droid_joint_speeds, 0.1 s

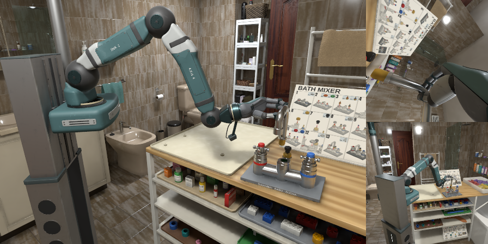R joints 13 55 104 -82 -69, 731 -186 1129, 68 -74 -2, 67 61 42, 14, tips 16 30 125, 20 60 125, 8 59 124. Torso joints 771. Base. Camera 358 -923 1359, 6 95 -31, 100 -8 -4

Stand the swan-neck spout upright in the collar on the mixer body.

[0.03, 0.35, -0.22, -0.28, -0.05, 1.00, 0.000, 0.000, 0.000, 0.000, 0.000, 0.000, 0.000, 0.000, 0.000, 0.001, 0.000, 0.000, 0.00]
